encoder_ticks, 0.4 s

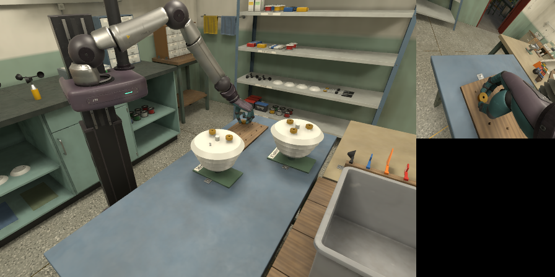R joints -77 73 -1 73 84 -12 -66, 241 618 29, 0 0 -100, 58 81 0, 19, tips 15 29 124, 24 64 125, 6 63 125, -10 40 62, -21 39 56. Torso joints 833. Base. Camera 1017 -152 577, -70 49 -51, 59 81 -3
1177,2881,2038,2879,3007,1910,1299,19,15,29,124,24,64,125,6,63,125,-10,40,62,-21,39,56,833,0,0,2048

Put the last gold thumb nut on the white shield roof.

1206,2751,2032,3019,2948,1914,1364,4,16,38,121,23,58,123,6,58,124,-10,40,58,-21,40,54,833,0,0,2048
